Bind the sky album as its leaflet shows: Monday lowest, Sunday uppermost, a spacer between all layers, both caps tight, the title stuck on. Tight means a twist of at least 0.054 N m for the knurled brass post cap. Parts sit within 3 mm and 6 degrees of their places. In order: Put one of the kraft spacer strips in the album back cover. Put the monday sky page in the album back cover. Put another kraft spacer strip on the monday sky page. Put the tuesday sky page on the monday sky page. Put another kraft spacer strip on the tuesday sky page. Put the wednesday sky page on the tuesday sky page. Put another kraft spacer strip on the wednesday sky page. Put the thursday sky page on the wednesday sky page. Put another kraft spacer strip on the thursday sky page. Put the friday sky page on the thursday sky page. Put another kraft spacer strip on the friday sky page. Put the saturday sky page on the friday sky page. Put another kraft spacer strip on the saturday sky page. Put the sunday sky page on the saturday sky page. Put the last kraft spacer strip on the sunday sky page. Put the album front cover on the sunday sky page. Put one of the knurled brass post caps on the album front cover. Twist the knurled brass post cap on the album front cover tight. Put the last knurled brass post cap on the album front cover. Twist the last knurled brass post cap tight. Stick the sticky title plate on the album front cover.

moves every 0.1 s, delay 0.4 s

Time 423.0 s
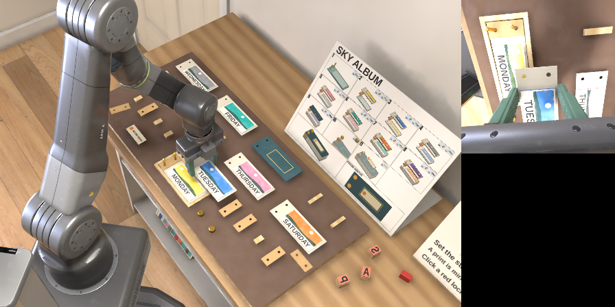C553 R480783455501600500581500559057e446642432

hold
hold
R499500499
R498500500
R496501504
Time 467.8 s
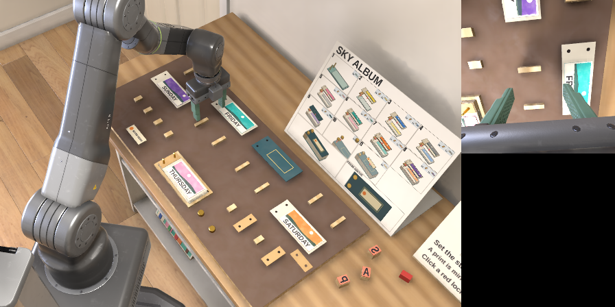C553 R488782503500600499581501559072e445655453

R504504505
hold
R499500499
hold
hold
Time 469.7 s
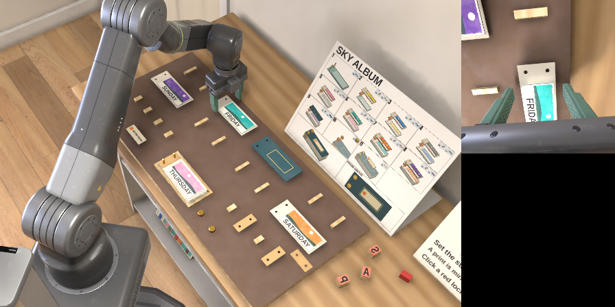C553 R498792516500600500581500559072e454670465

hold
hold
R500499499500500500481
hold
hold
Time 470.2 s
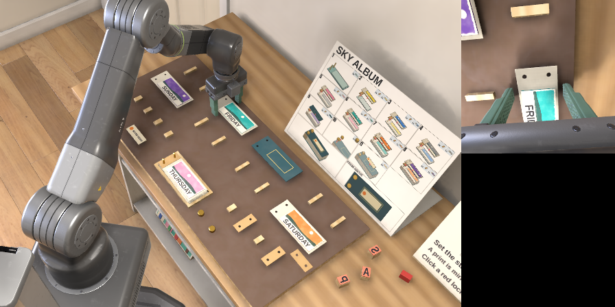C553 R498795517500600500581500559072e454672466

hold
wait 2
R499495499
R498487498500500500494
R495480493
R490475484
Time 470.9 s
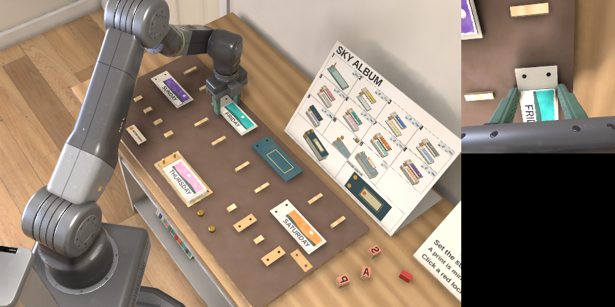C553 R498795516500600500581500559057e454672466

R485477473
R479483462
R475490455500500500500
R474494453
R474497453
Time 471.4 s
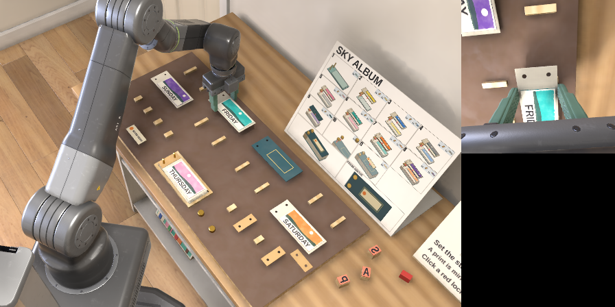C553 R495786512500600500581500559057e452666461

R474499453
R474500453
R474501453
R475502454
R476502456
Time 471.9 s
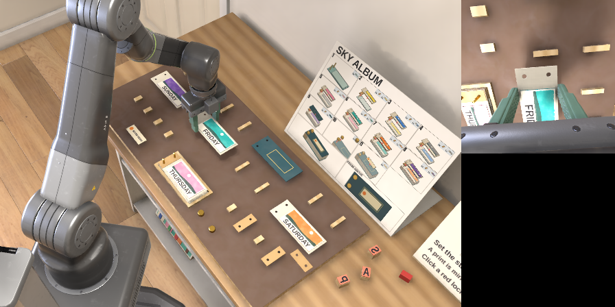C553 R482782488500600500581500559057e444651448

R479502463
R485501473
R492501485
R497500494
hold
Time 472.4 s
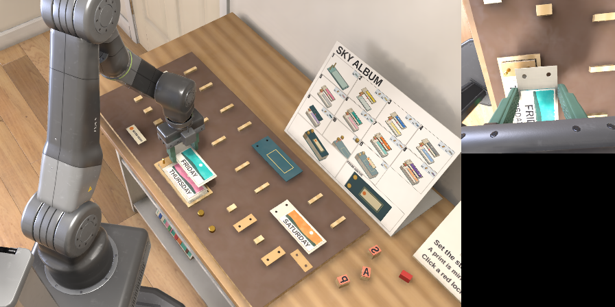C553 R468784462500600500581500559057e437642435

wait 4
R500500500
hold
hold
hold
R496501504
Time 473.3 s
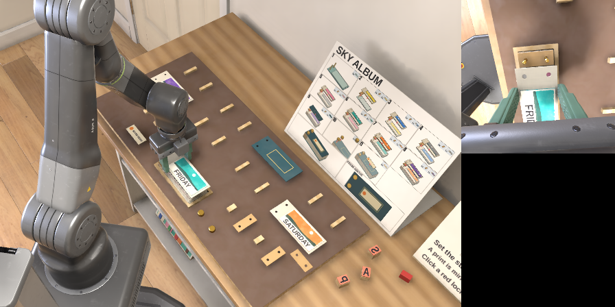C553 R466784458500600500581500559057e436641434

R493503508500499500500
R493504507
R496504504
R498504502
R499504500
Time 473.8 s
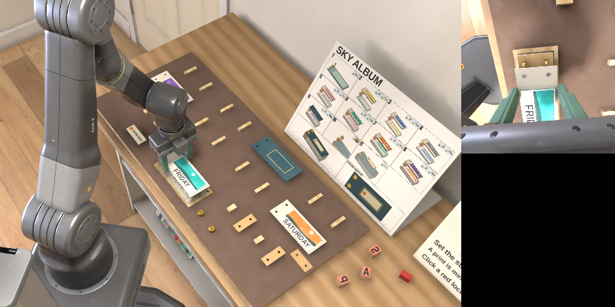C553 R465785460500600500580500559057e436642435

R499504499
R500504499
R500506499
R500508499
R499508500
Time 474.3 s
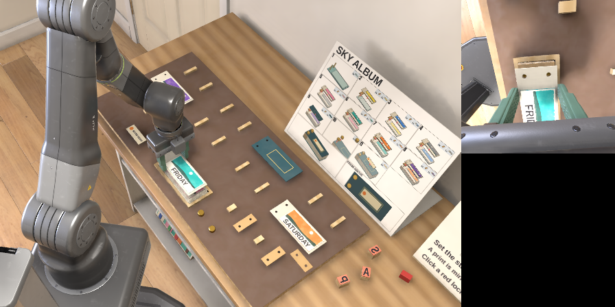C553 R463787462500600500580500560057e436643438

R499507500
R500505499
R500503499500500500515
hold
hold
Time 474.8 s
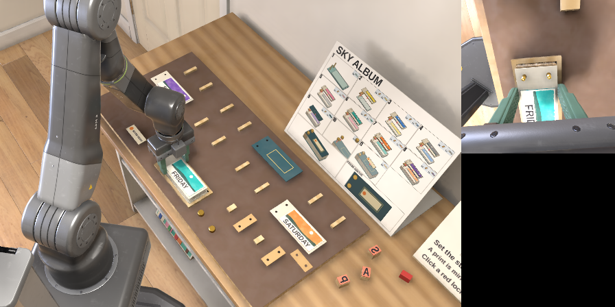C553 R463791462500600500580500560057e438646442

hold
hold
hold
hold
hold
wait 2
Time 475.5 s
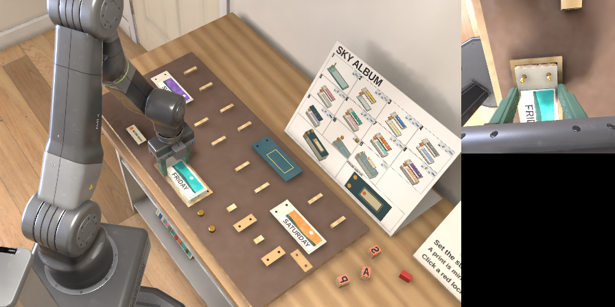C553 R464792462500600500580500560061e438646443

R503494496
R508488492
R518487482
R529489472
R536492467
R539496465
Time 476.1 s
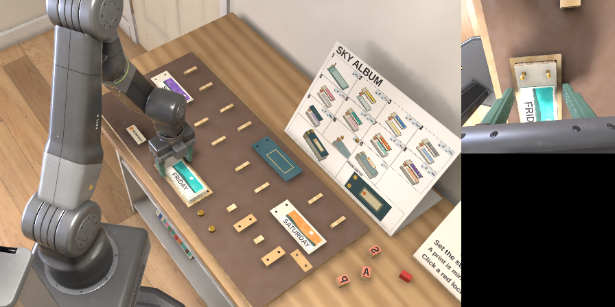C553 R465791461500600500580500560072e438646442

R540498464500500499500
R540500463
R540501464
R540501464
R538502465
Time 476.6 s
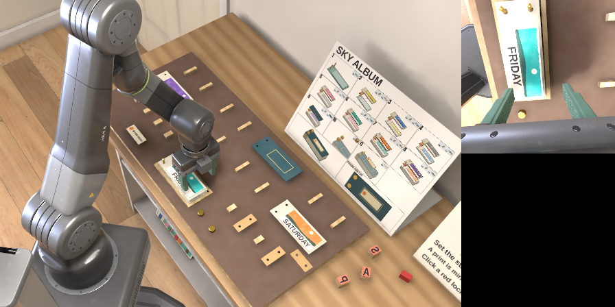C553 R484786443499600500580500560072e450643428

R535503468
R527504476
R517503484
R507501492
R502500498
